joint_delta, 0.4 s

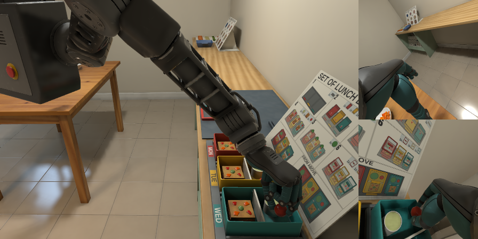R joints 52 135 -106 109 40 -51 115, -4 -804 70, -17 -15 -97, -25 -95 19, 11, tips 14 28 124, 15 65 126, 6 45 67, -10 41 59. L joints 63 112 -55 141 82 -58 39, 380 382 237, 0 0 -100, -100 0 0, 96, tips 15 12 123, 21 -106 124, 4 -106 125, -13 -107 122. Torso joints 320. Base. Camera -469 -824 495, 77 45 -44, 49 -87 -3

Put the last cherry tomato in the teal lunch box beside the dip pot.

R525456449473457502548489t501506498i500493498m500500500r500500501 B500500500
